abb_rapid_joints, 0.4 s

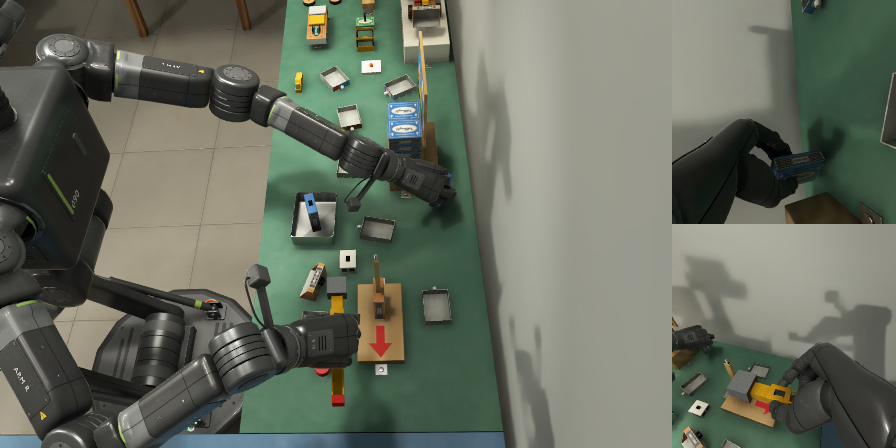R joints 52 50 -23 93 78 -74 34, 557 -273 264, 0 59 -81, 100 1 0, 8, tips 16 31 124, 16 62 126, 6 45 62, -10 43 56, -22 42 51. L joints 70 9 -73 44 20 -42 0, 750 141 65, 45 54 -71, -76 64 1, 16, tips 15 -31 125, 24 -62 126, 6 -62 125, -10 -41 60, -21 -40 54. Torso joints 288. Base. Camera 650 -723 1143, -9 58 -81, 100 3 -9
T_ROB_R: MoveAbsJ [52.3,50.5,-22.9,92.9,77.6,-74.0,34.0], vmax, fine, tool0;
T_ROB_R: g_MoveTo 7.7;
T_ROB_R: Set_thumb [16.1,30.6,123.9];
T_ROB_R: Set_index [16.1,62.0,126.0];
T_ROB_R: Set_middle [6.5,44.7,62.5];
T_ROB_R: Set_ring [-9.9,43.1,55.7];
T_ROB_R: Set_little [-21.9,42.1,50.6];
T_ROB_L: MoveAbsJ [69.7,9.3,-73.4,43.5,19.6,-42.1,0.4], vmax, fine, tool0;
T_ROB_L: g_MoveTo 15.7;
T_ROB_L: Set_thumb [14.6,-31.5,124.6];
T_ROB_L: Set_index [23.8,-61.9,125.6];
T_ROB_L: Set_middle [6.1,-62.4,124.8];
T_ROB_L: Set_ring [-9.7,-40.6,59.6];
T_ROB_L: Set_little [-20.5,-39.9,53.9];
Set_torso [287.7];
Set_base [0.0,0.0,0.0];

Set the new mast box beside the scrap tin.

T_ROB_R: MoveAbsJ [52.3,50.5,-22.9,93.0,77.6,-73.9,34.0], vmax, fine, tool0;
T_ROB_R: g_MoveTo 0.0;
T_ROB_R: Set_thumb [17.6,43.9,119.8];
T_ROB_R: Set_index [17.7,46.9,120.7];
T_ROB_R: Set_ring [-10.0,43.3,55.6];
T_ROB_R: Set_little [-21.5,42.1,50.5];
T_ROB_L: MoveAbsJ [72.7,15.6,-74.0,65.2,21.5,-56.9,3.0], vmax, fine, tool0;
T_ROB_L: g_MoveTo 1.2;
T_ROB_L: Set_thumb [15.7,-40.1,122.0];
T_ROB_L: Set_index [23.2,-57.2,124.6];
T_ROB_L: Set_middle [6.1,-59.7,123.9];
T_ROB_L: Set_ring [-10.6,-42.2,56.0];
T_ROB_L: Set_little [-20.9,-40.9,51.7];
Set_base [0.0,0.1,0.0];
